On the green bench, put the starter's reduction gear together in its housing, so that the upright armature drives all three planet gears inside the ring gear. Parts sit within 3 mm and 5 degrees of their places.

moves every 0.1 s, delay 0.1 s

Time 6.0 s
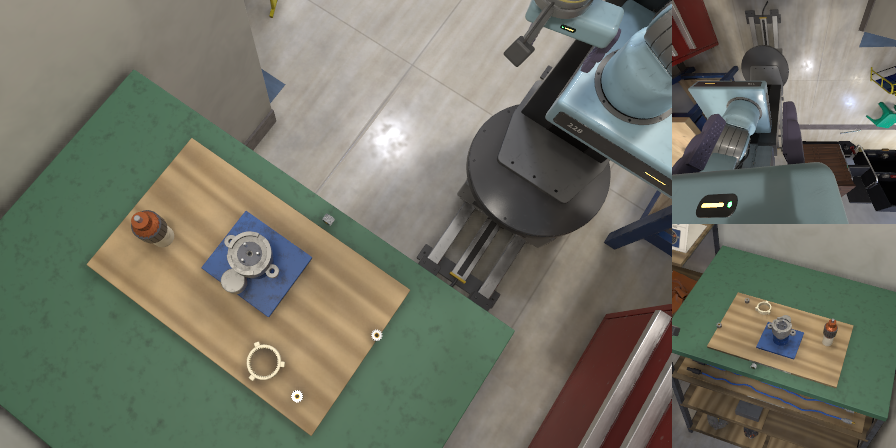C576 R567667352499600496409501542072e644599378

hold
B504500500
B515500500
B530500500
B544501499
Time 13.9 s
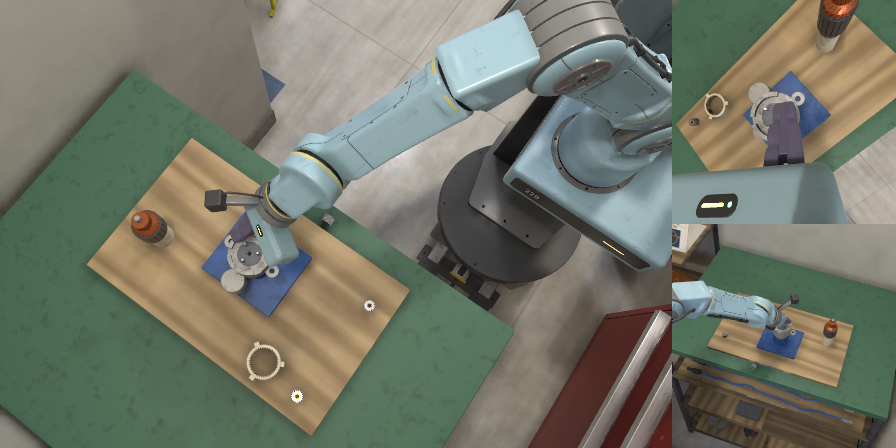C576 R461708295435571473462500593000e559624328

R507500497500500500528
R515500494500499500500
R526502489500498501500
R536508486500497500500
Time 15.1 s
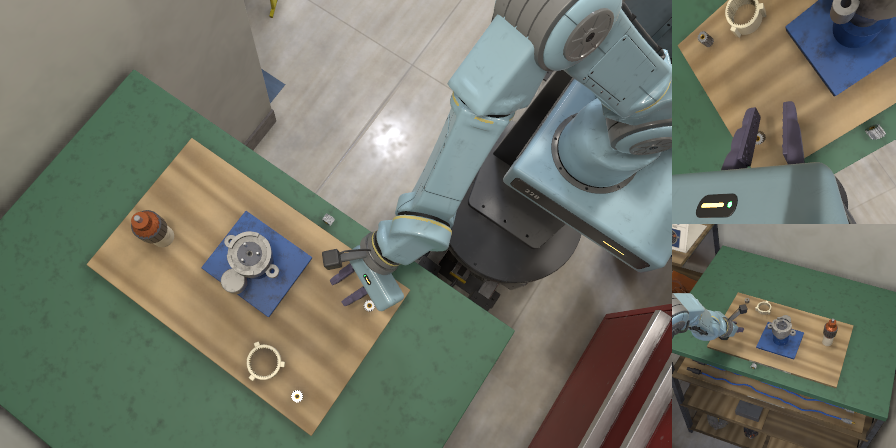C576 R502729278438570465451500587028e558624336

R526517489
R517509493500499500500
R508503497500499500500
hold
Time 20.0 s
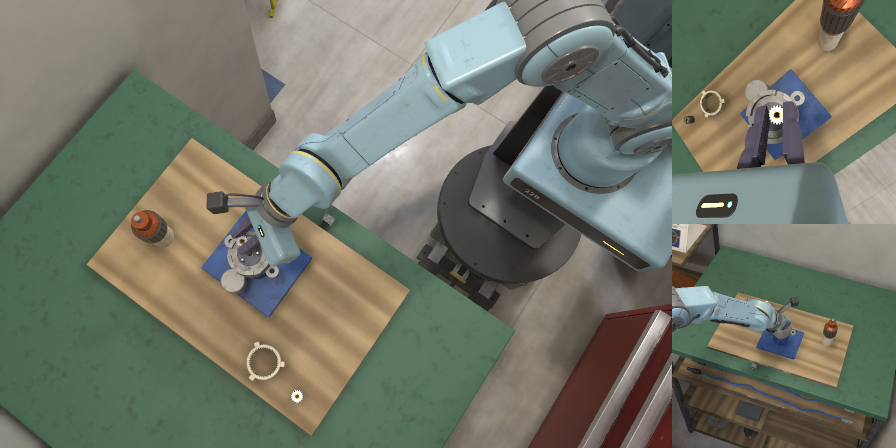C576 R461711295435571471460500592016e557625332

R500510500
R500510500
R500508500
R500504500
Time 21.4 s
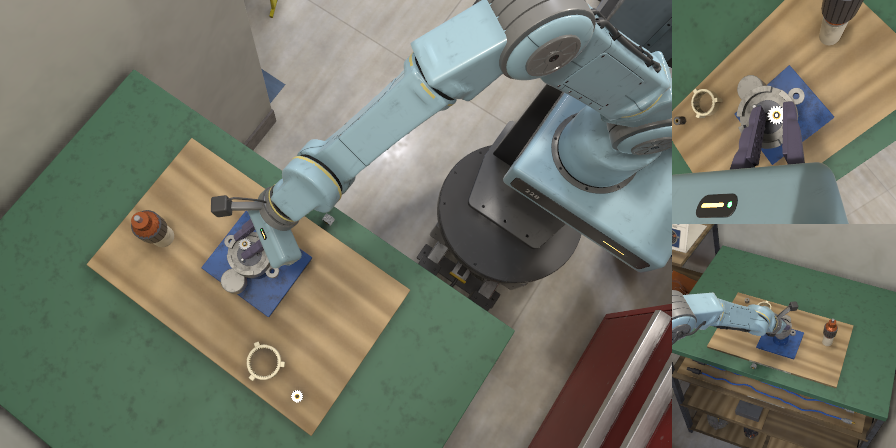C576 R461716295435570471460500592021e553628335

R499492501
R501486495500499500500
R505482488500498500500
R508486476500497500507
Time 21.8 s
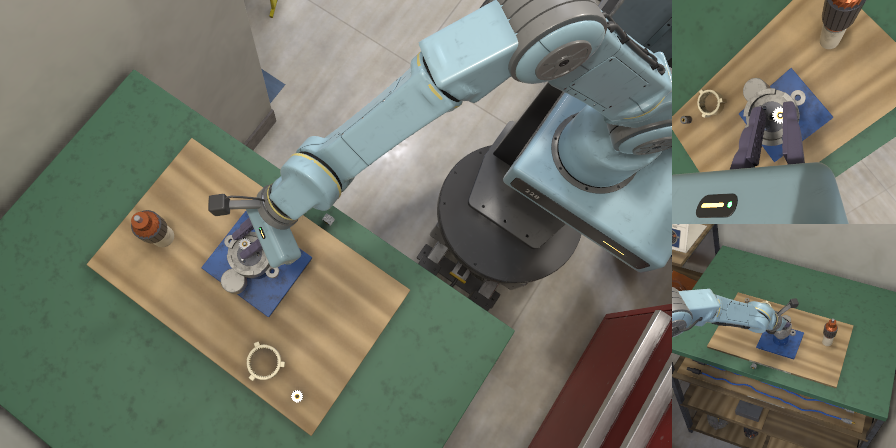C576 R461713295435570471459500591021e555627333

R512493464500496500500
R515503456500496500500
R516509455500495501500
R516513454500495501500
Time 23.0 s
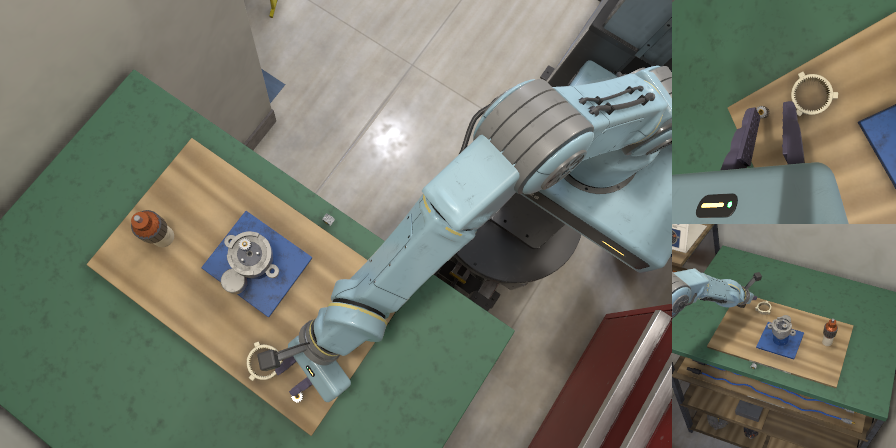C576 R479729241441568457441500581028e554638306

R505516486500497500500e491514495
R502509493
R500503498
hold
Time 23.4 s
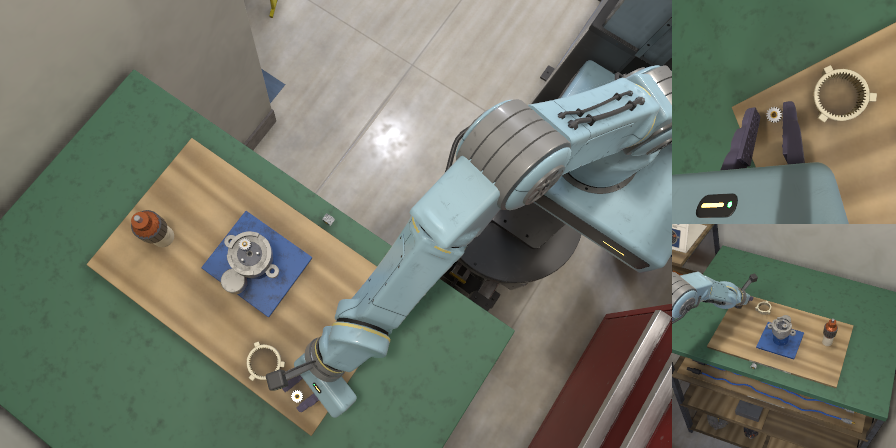C576 R481735236442568455438500579028e550644303

hold
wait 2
R501505498
R502509496
R502511496
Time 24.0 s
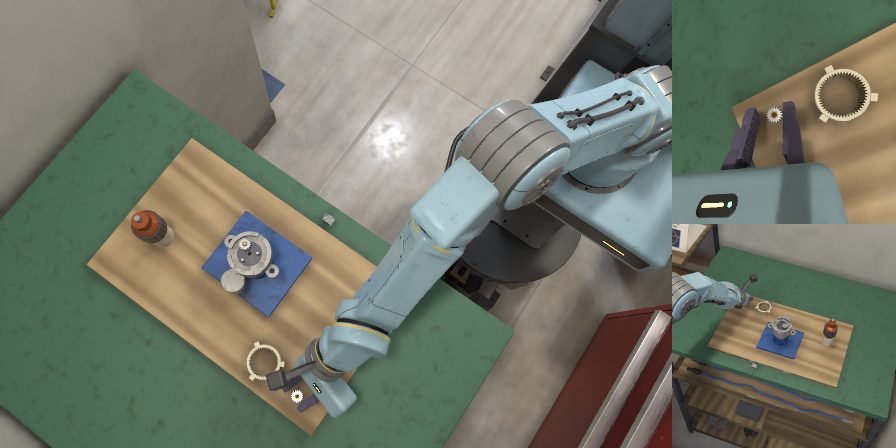C576 R481736235442568455438500579028e550645303

R502509498
hold
R500502500
hold
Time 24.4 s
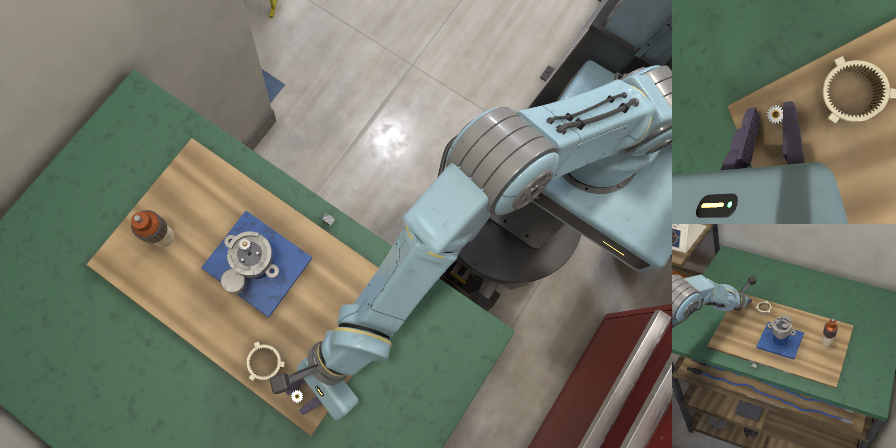C576 R482740234442568455438500579028e548647303

R500500500500500500472
hold
R500500500
hold
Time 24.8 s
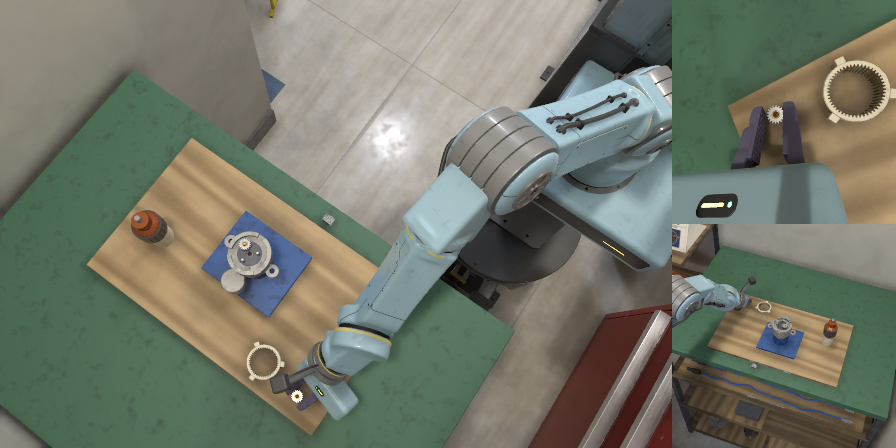C576 R482740234442568455438500579017e548647303

hold
hold
R500497500
R500491500
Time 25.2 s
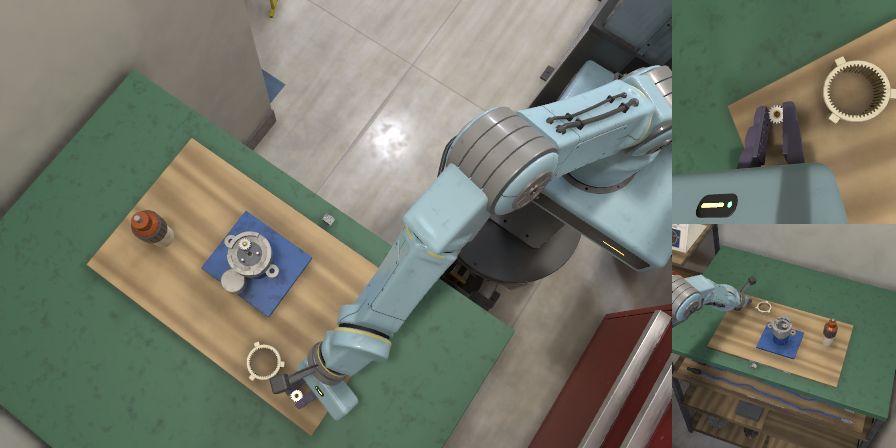C576 R482740234442568455438500579016e548647303

R498482505
R495473514500499500500
R490466525500498500500
R486466534500497500500
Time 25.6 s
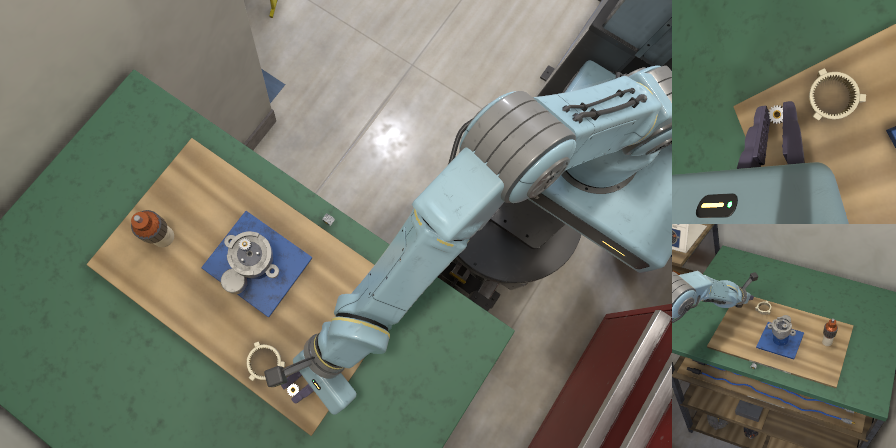C576 R480730238443568454438500578016e551642305

R484469539
R483472542500498500500
R482475542500497500500
R482477543500497500500
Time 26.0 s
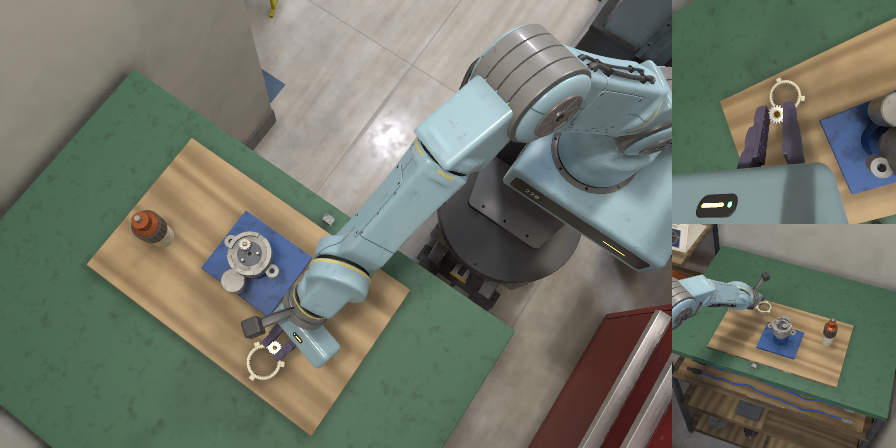C576 R473717256444568452435500576016e553633319

R481478545500498500500
R481481545500498500500
R481486544500497500500
R482494542
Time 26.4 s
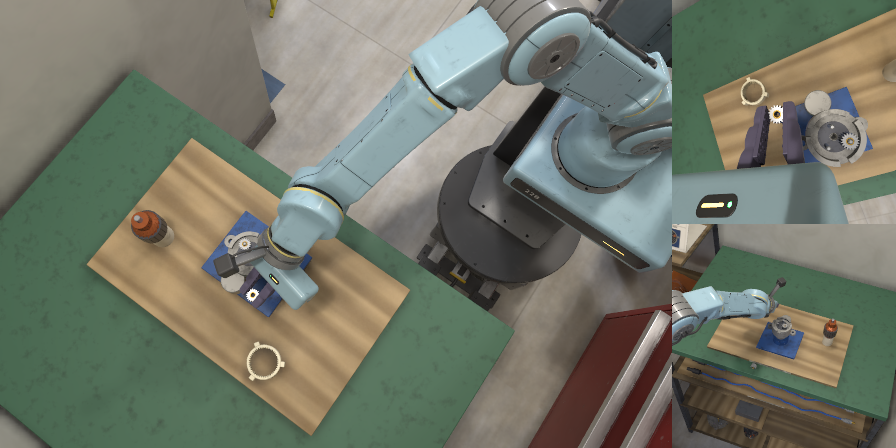C576 R465708275446568450432500573016e553629334

R486501532500499500500
R492507518500499500500
R497508507
hold
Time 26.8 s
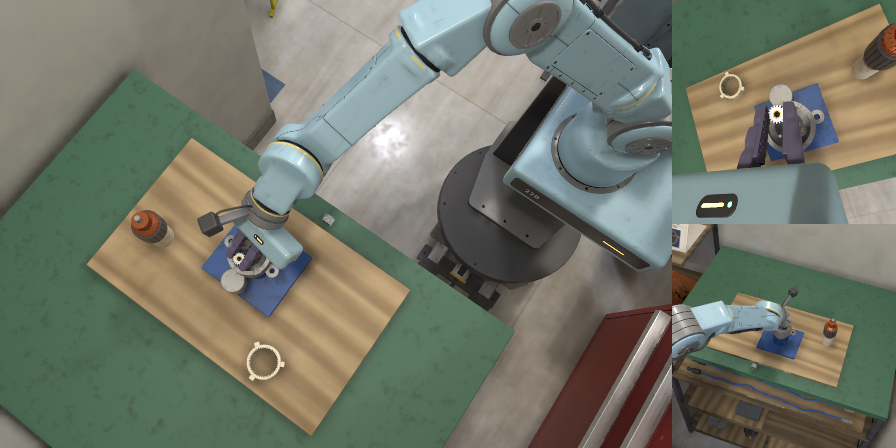C576 R460709287447568449431500572016e550631345

R500501500
hold
hold
R501504500
R501507501
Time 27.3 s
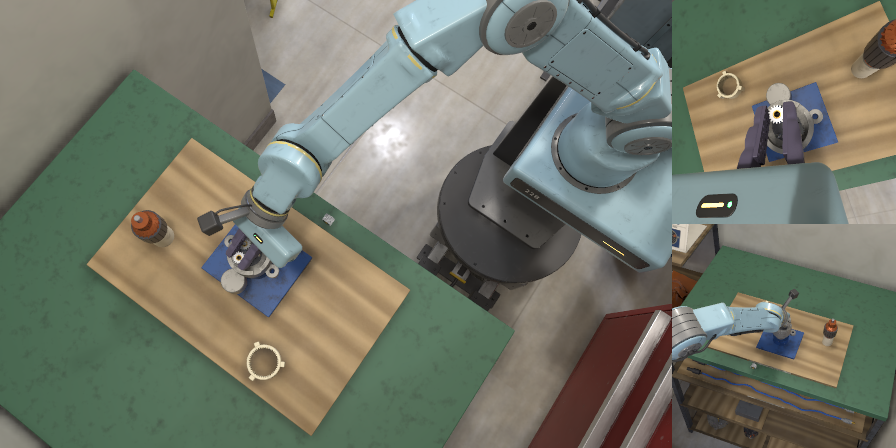C576 R460710288447568449431500572016e550632345

R501509501
R500509501
R500510500
R500510500
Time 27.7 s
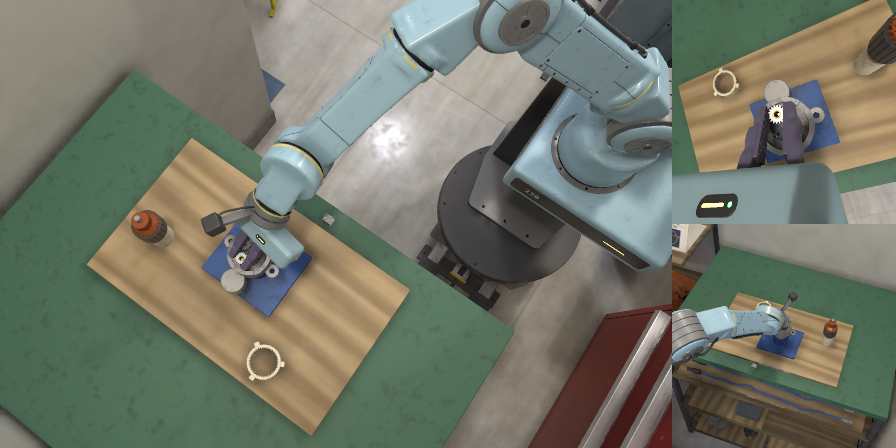C576 R461713288447568449431500572016e548634347

hold
R500502500
hold
hold
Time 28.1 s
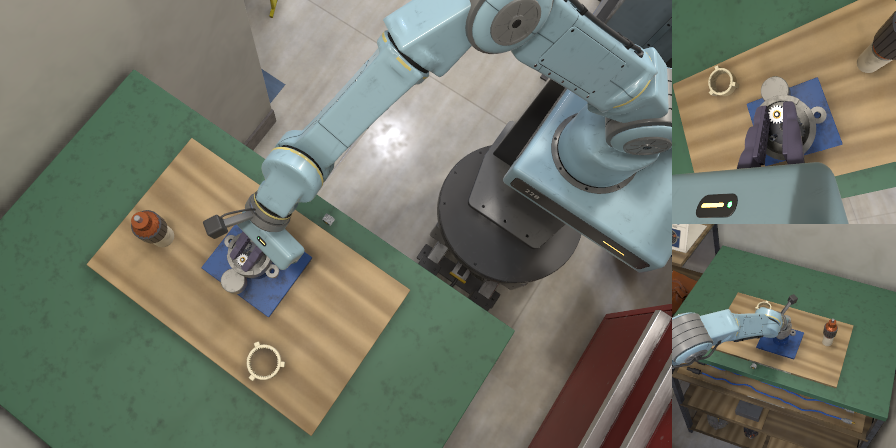C576 R461716288447568449431500572016e547635348

R500500500500500500510
R500500500500500500507
hold
hold
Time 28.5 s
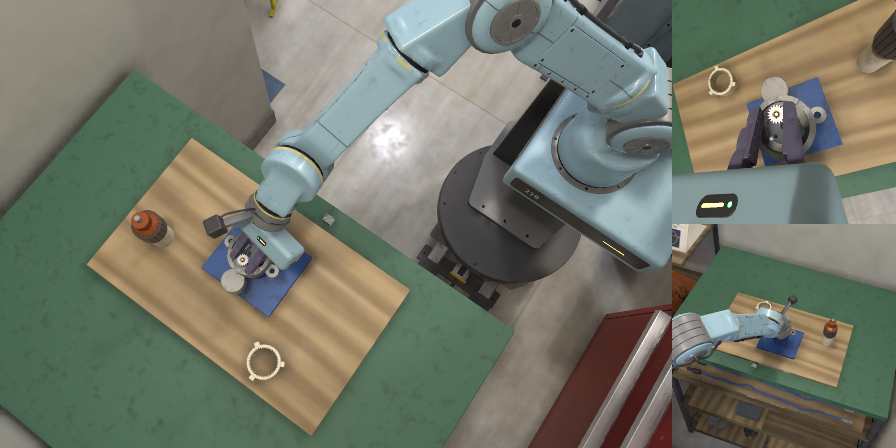C576 R461716288447568449431500572023e547635348

hold
R499500501
R498499501
R499494501
R500489501
R500491500
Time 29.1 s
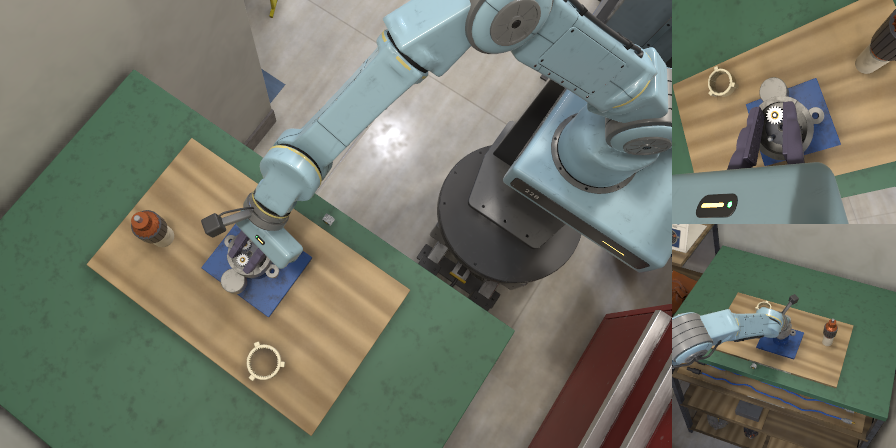C576 R460715288448568449431500572023e547635347

R500497500500499500500
hold
hold
R502498500502495503500e499501509
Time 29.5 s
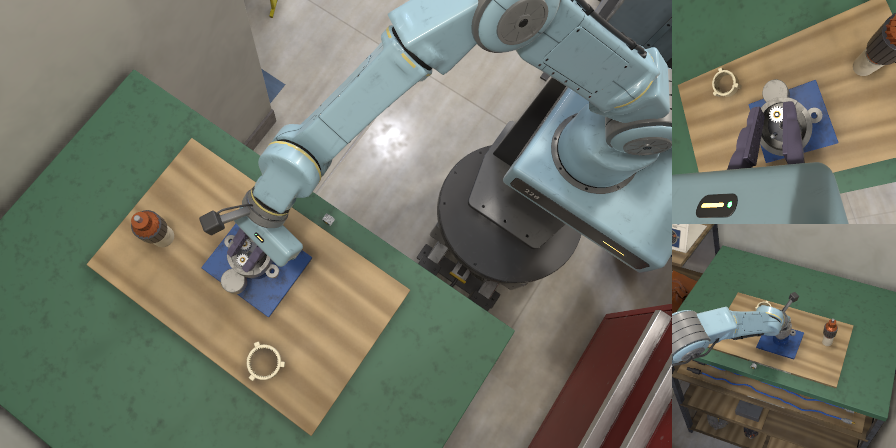C576 R460713288448568449430500571023e548634347

R505495501504489506505
R507493504505486507500
R509493504506485507500
R509494504506484507500
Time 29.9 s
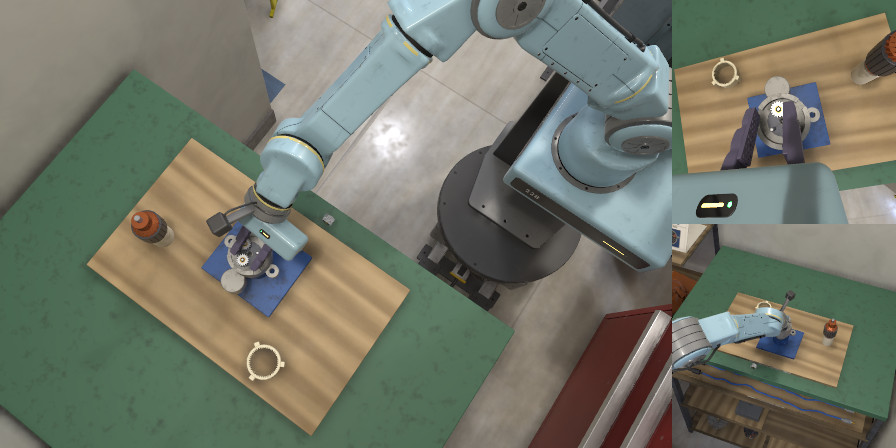C576 R462711289450567445421491561028e548634352

R510496504506484507500
R510498505506484507500
R511498505507483508500
R511500505507484507500
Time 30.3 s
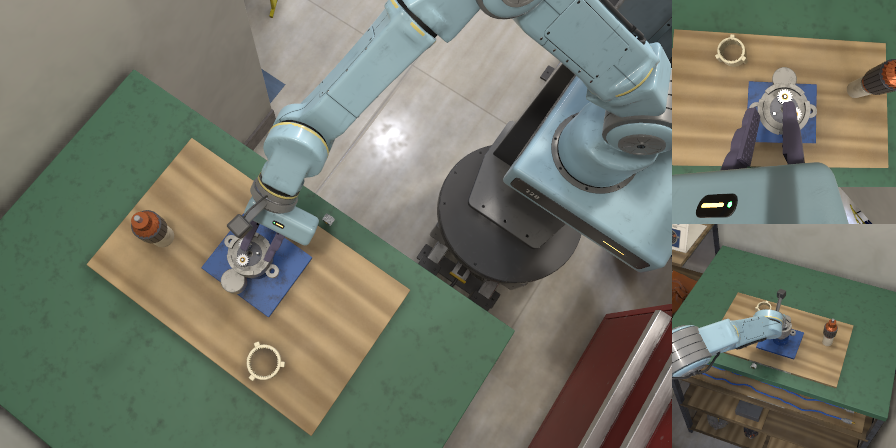C576 R467709291457568441411477539028e549634359

R511501504506484507500
R511502505506484507500
R511502506506484507500
R511503505506484507500
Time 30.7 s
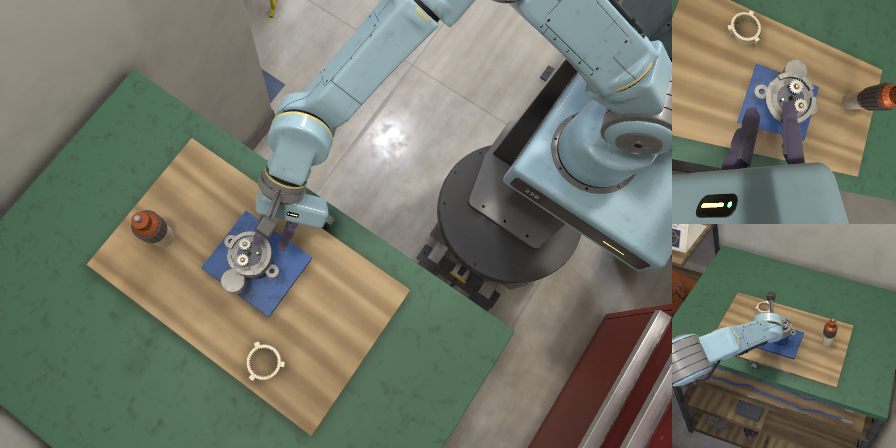C576 R471709293464570438408464513028e550634364

R510504505506484507500
R510505505506484507500e499506512
R510505504506484507500
R510505505506484507500
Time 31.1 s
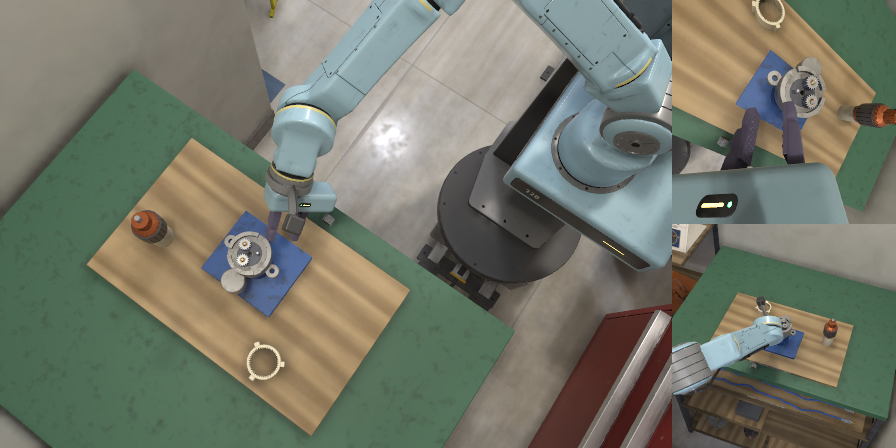C576 R476711295472572437412454487028e550636369

R510505505506484507500
R510506505506484507500
R509507505506484508500
R509507505506484508500
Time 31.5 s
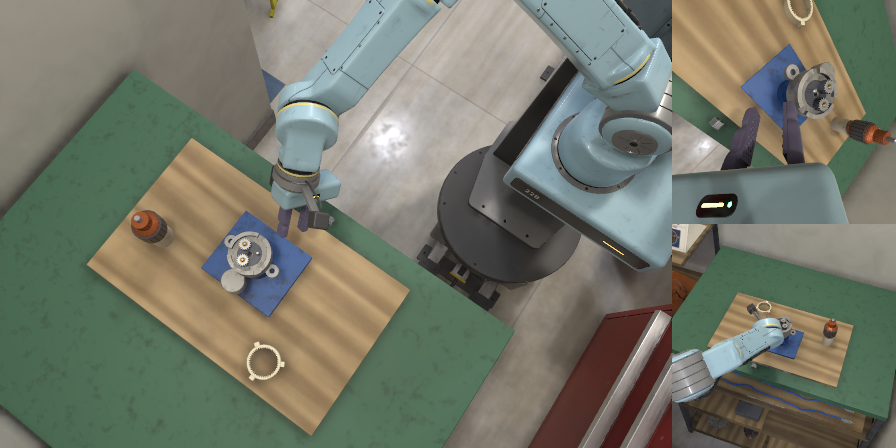C576 R480713297479575438424448462028e550637372

R509507505507484507500
R509507505507485507500
R509507504506484507500
R509507505506484507500
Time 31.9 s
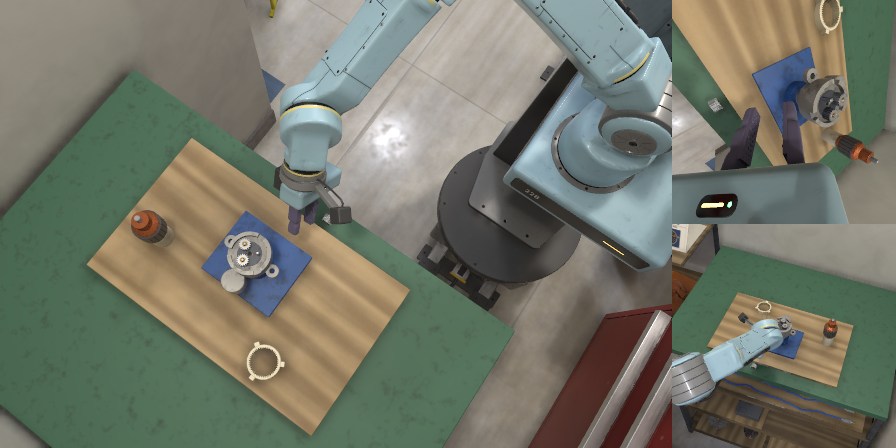C576 R485716299485579441442445440028e550638373

R508508505506484507500
R508508505506484508500
R508508505506484507500
R508508504507484507500e499502502
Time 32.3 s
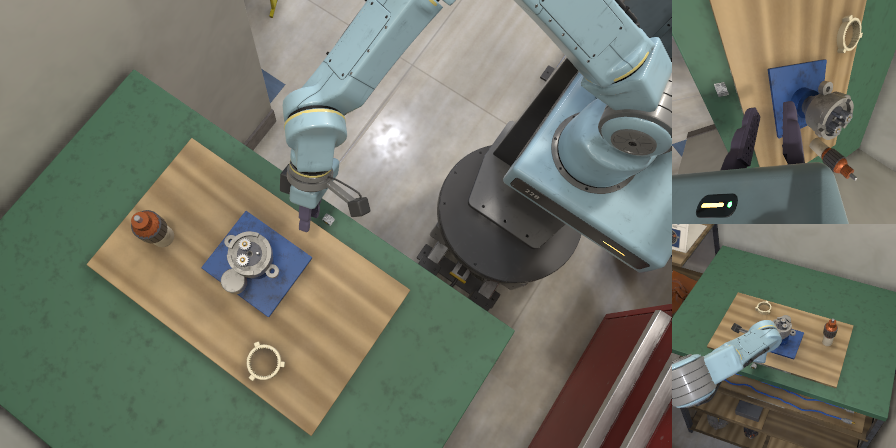C576 R488720301490583446466446423028e550638374

R508508504507484507500e499502501
R507509505506485507500
R507509505506484508500
R507509505506484508500
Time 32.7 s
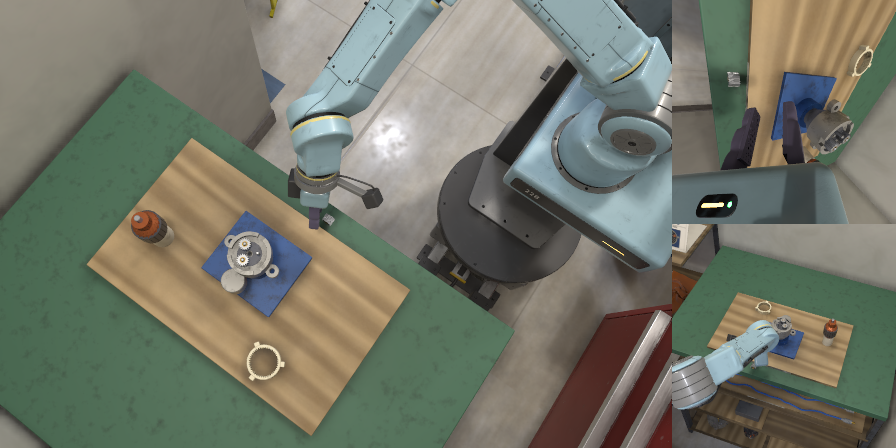C576 R492723303493587452491451413028e550639375

R507509505506484507500
R506509504507485507500
R506509504507485507500
R506509504506484507500
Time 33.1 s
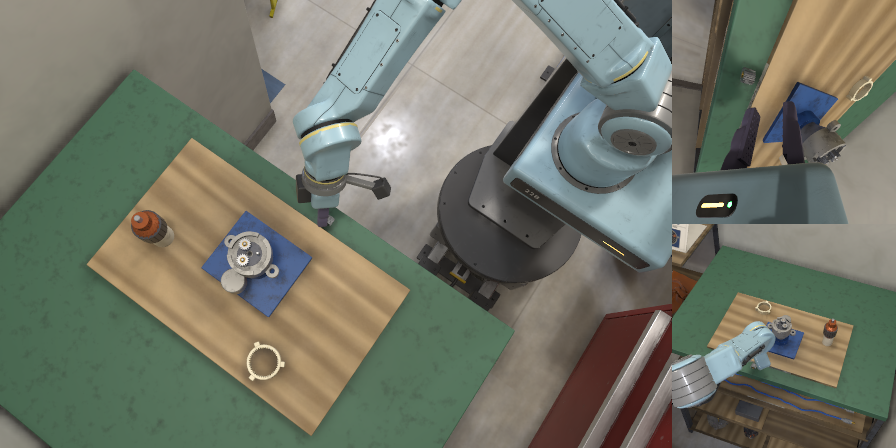C576 R495727305493591459518461410028e550639374

R505509505506484507500
R506510504506484507500
R506510504507484508500
R505510504507484508500
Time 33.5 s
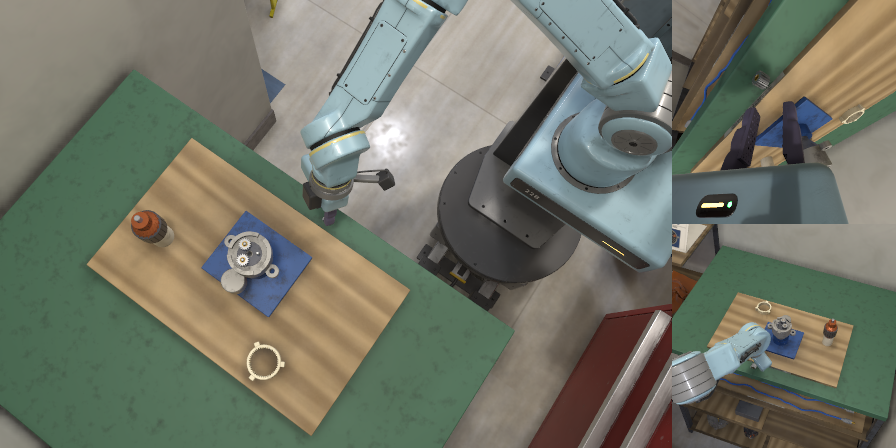C576 R497732307493594466543472414028e550638372

R505509503506484507500
R504510504506484507500e499500497
R504510504506485507500e499499496
R504509503506486507500e500498494
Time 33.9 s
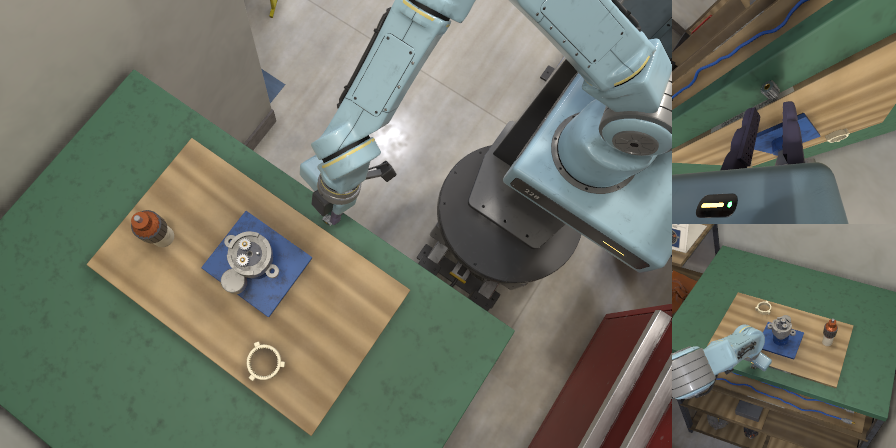C576 R499735308490596472563485424028e550637370

R503508502505487506500e500497493
R502506502504491504500e500498494
R501504502503494503500
R501502501501497502500
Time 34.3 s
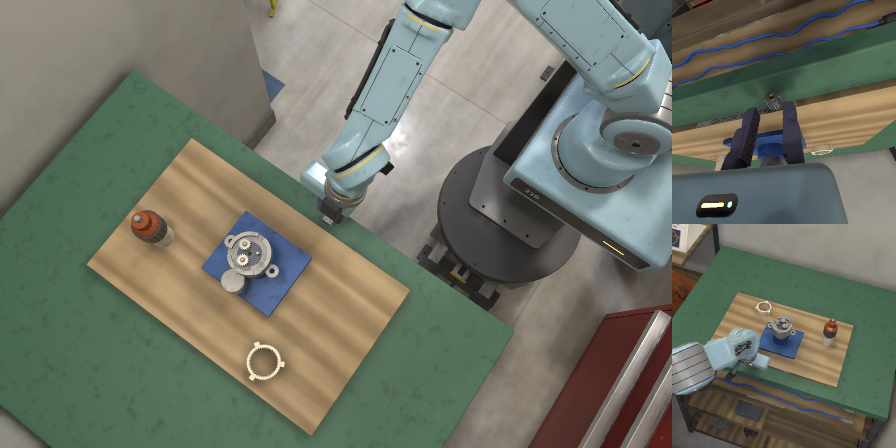C576 R501739310486597478579498439028e549636367

hold
R500500500500500500500
hold
hold
R499503500500499500500
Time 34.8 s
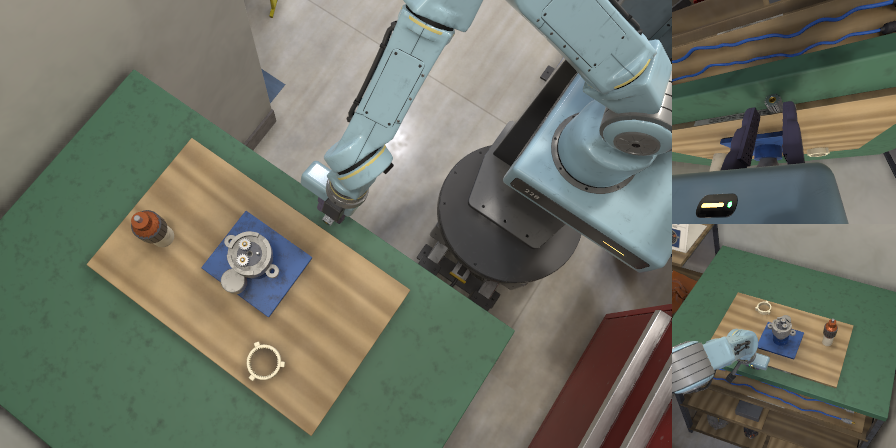C576 R501740310485597479581500441028e550636367

R498507500
R497509501500499500500
R498509501500499500500
R499508501
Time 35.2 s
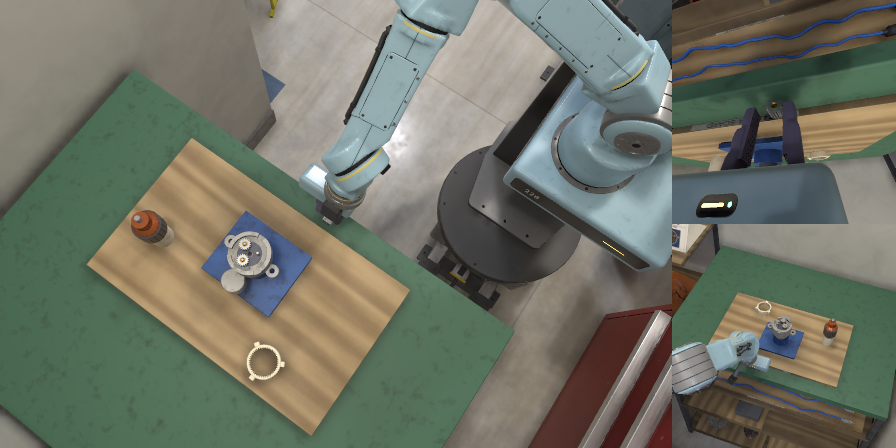C576 R500743310485597479582500442028e548638367

R499507500
R500504500
hold
hold
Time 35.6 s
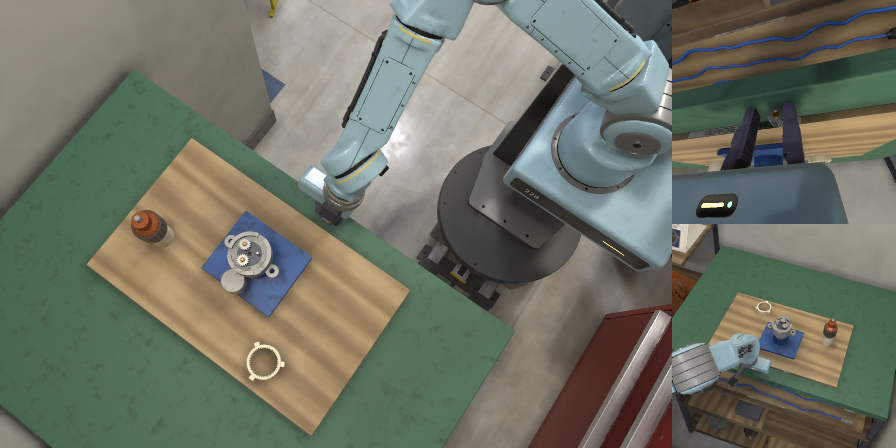C576 R500745310485597479582500443028e547639366

R500500500500500500472
hold
hold
hold
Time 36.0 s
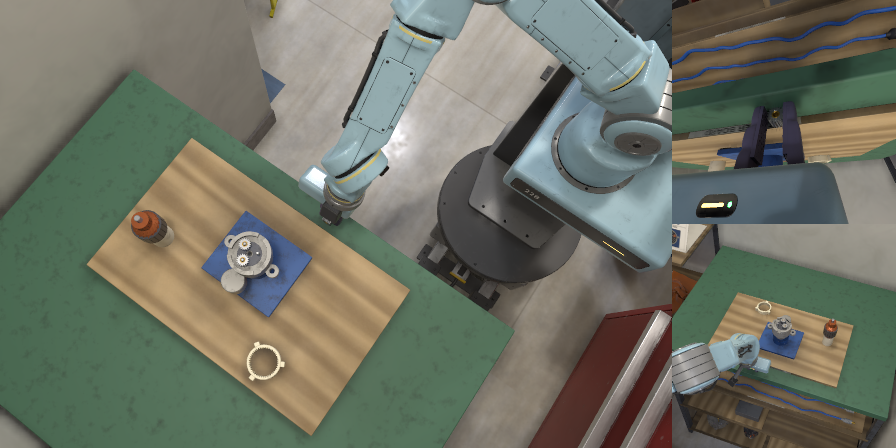C576 R500745310485597479582500443017e547639366

hold
hold
hold
Re501495493
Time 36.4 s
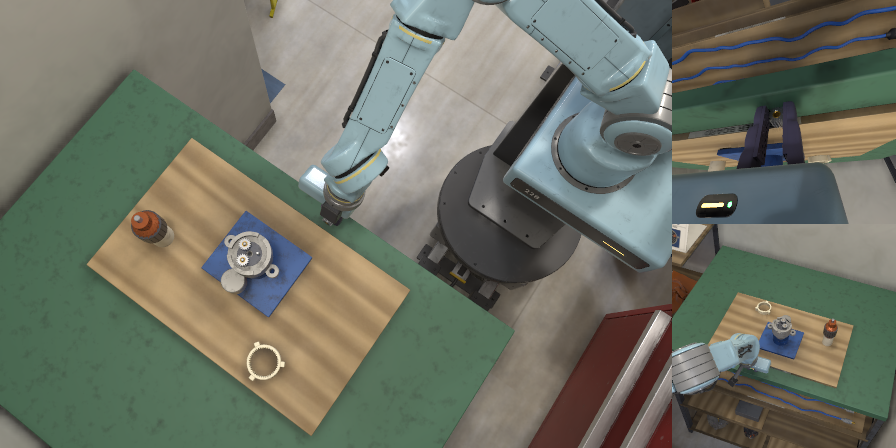C576 R500745310485597479582500443016e547639366

Re503491484
Re504490481
R500500500e504491482
Re504491482
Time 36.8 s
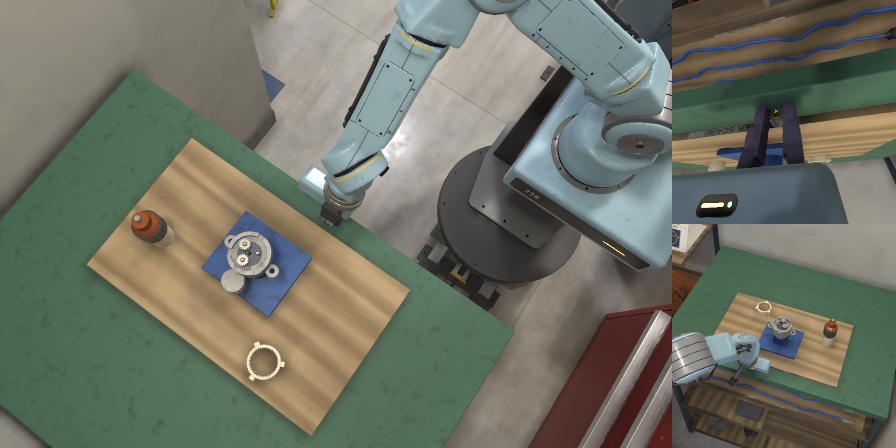C576 R500745310485597479582500443016e548636361

Re503493483
Re503494484
Re503495485
Re503495485
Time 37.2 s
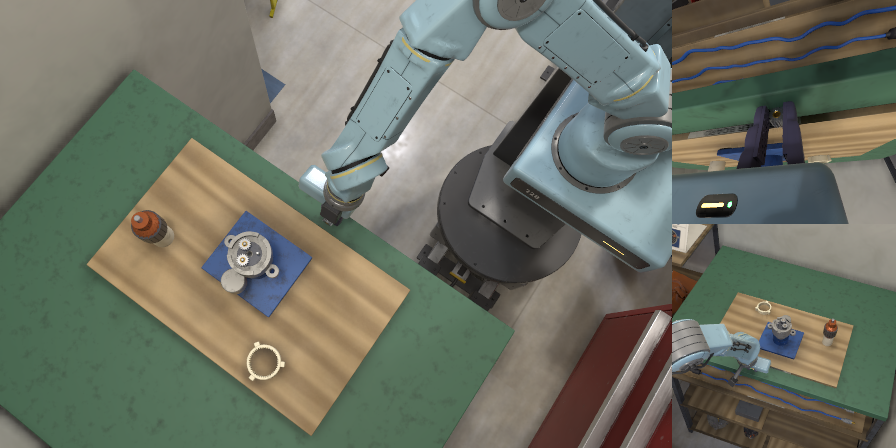C576 R500745310485597479582500443016e549633354

R500500499500500499500e503496486
Re503496486
Re503496487
Re503496488
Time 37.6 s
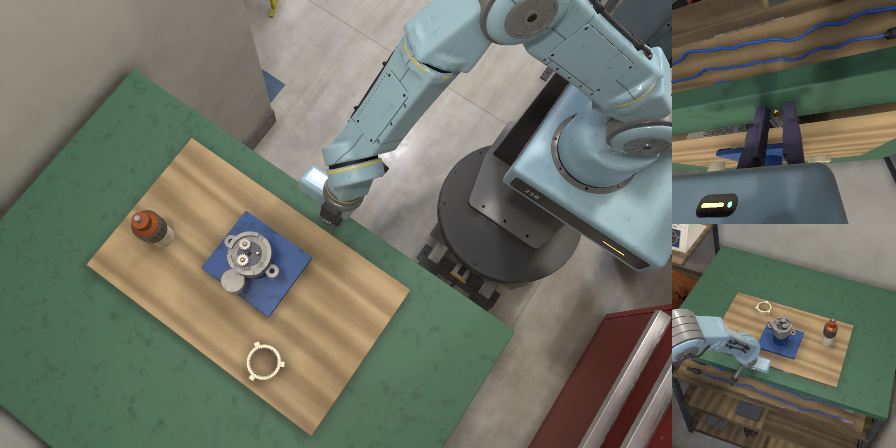C576 R500745310485597479582500443016e551631348

R501500500499500500500e503497488
R501497500e504496490
R500491500e506493496
R499487500502498501500e509491496
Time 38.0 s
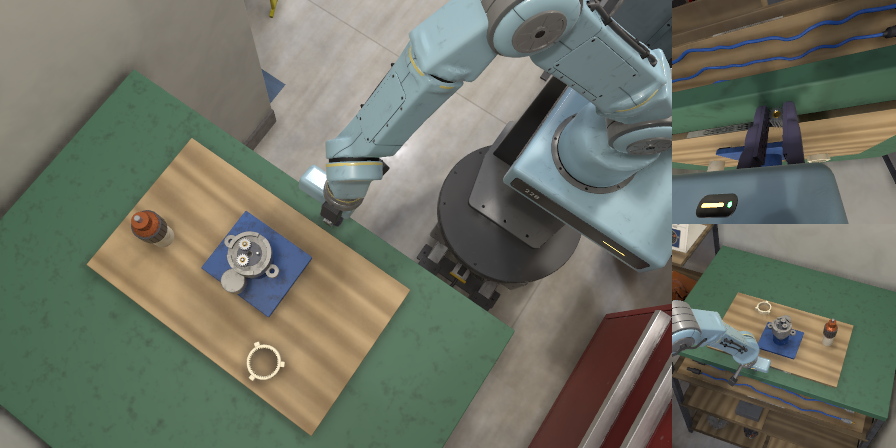C576 R500744310485597478582500443016e552629343

R498486500505495503500
R496487499508491505500
R495488499511489506500
R494488498512488507500
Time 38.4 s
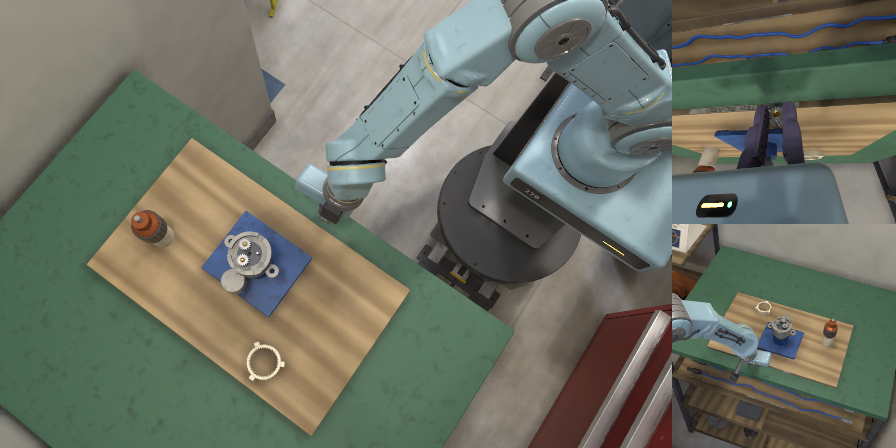C576 R499738310482597485587509451016e556626339

R494489498512488508500
R494489499512487508500
R494488498512487508500
R494489498512487507500
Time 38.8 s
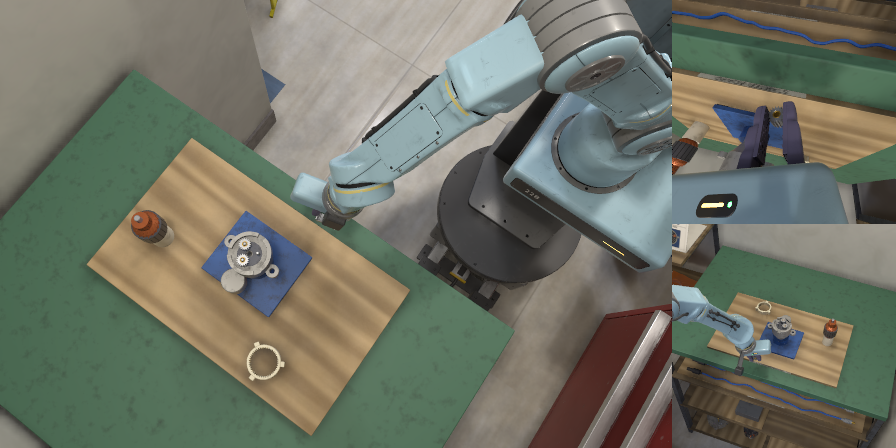C576 R496733309472596499592526472016e561622328

R493489498512488507500
R493489498512488508500
R493488497512487508500
R493489498512488507500
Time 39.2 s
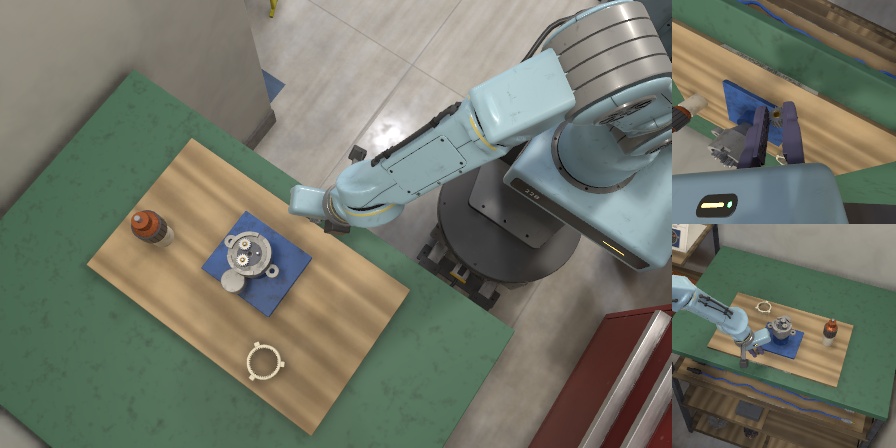C576 R493728308461592510592539496016e567621318

R493489498512488507500
R493489497512488507500
R492489497512488507500
R491489496512487508500
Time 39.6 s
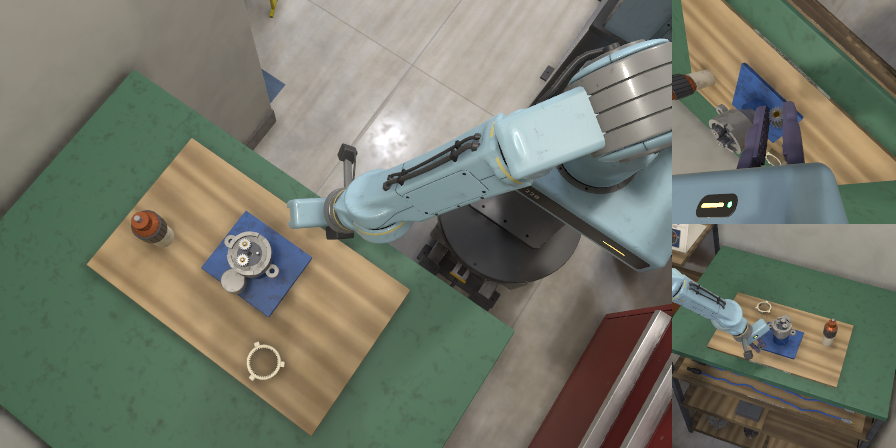C576 R490723307449584517586547521016e572621308

R492490496512487508500
R492490496512488507500
R491490496512488507500
R491490496511488508500
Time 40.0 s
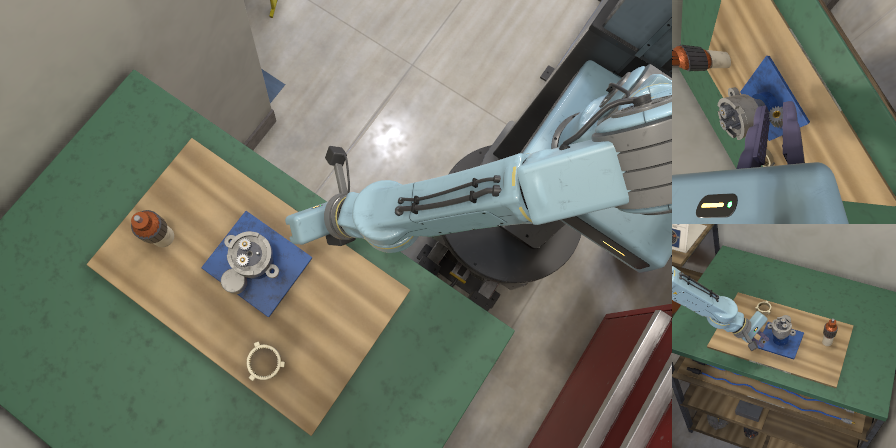C576 R486718305437575521574550546016e578624296

R491490495511488508500
R490490494512487508500
R490491495512487507500e515535456
R490491494512488507500e512537462
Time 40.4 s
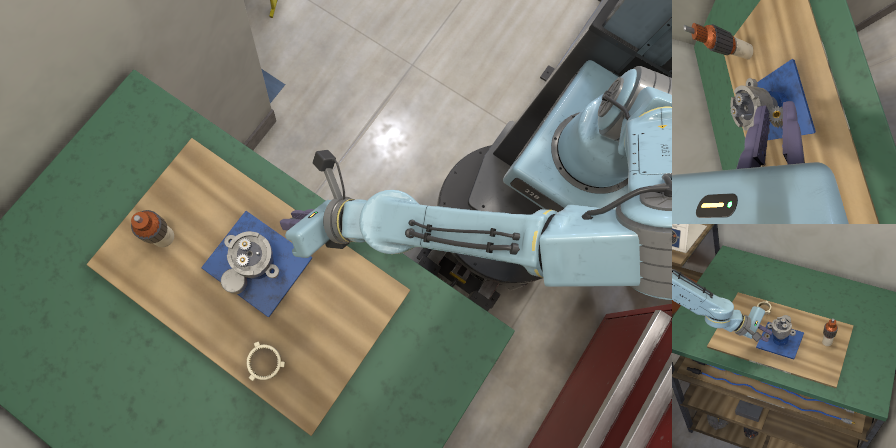C576 R482714303425563520557547567016e586634277

R490491495512488508500e510540465
R490492493512487508500e507543468
R489493494512488508500
R488494493512488508500
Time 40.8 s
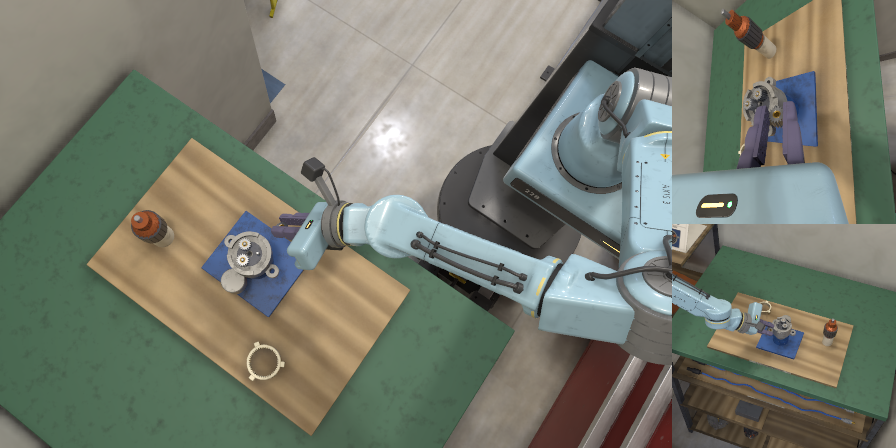C576 R478710300415551515538538584016e590650262

R489495492512487507500
R489496493511487507500
R488498493511488508500
R488500492512488508500
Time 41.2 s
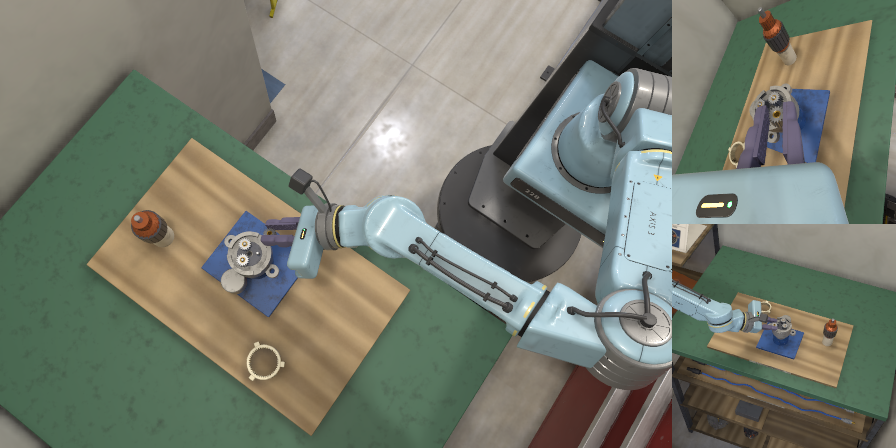C576 R473708297408540506517525595016e589668254

R489501492512487508500
R490502493511488507500
R492504493510489506500
R494504495508491505500
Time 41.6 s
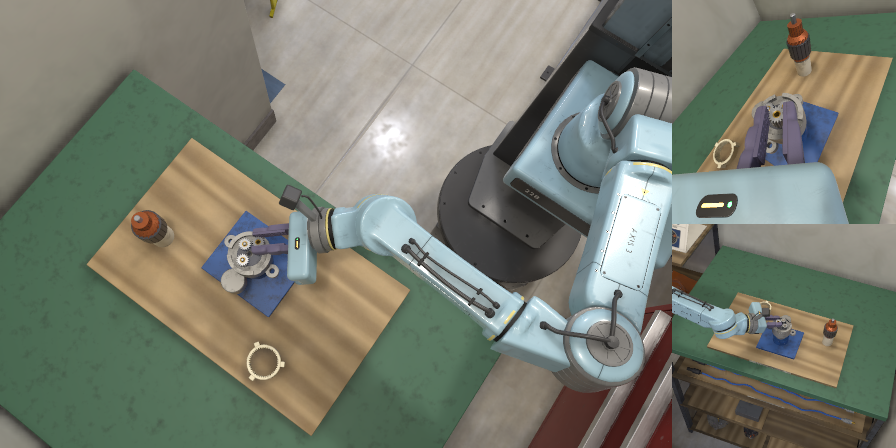C576 R469709293405530495497508600016e586685251

R495503497506494504500
R497501498503497502500
R499500499501499501500
R500500500
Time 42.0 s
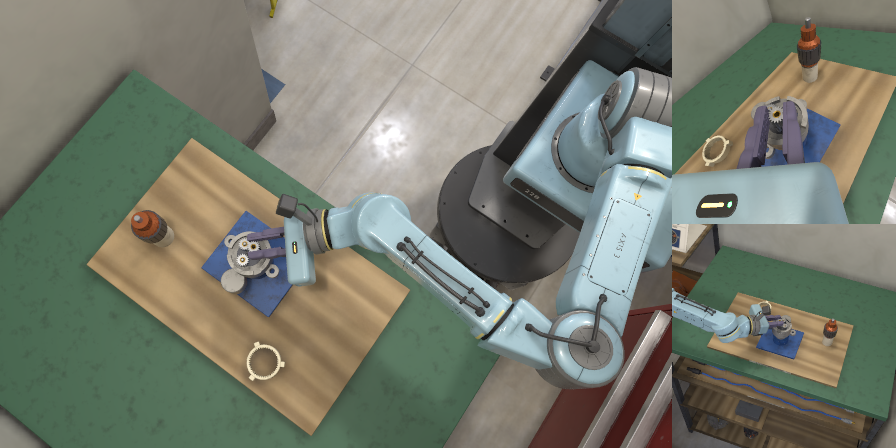C576 R467710291404526489489500599016e584693251

hold
hold
R501501498500498500500
R502502497500496500500
R503503497500496500500
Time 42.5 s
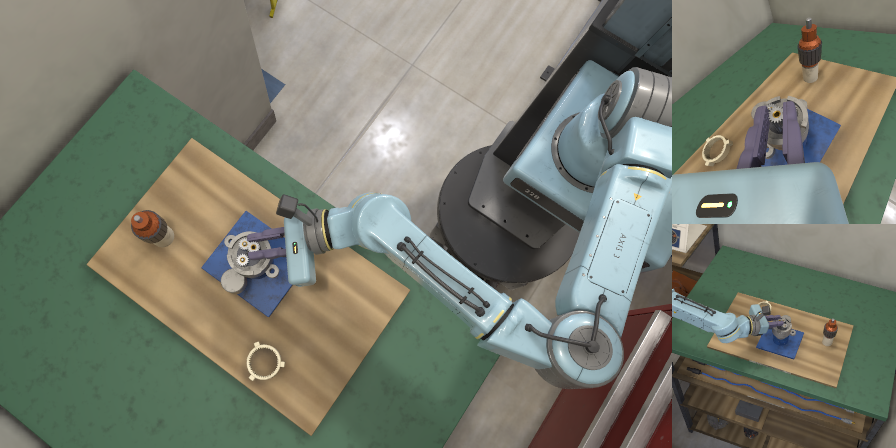C576 R467710291404526488488500599016e584693251

R502504497500497500500
R501506498500498500500
R500509500
R500510500
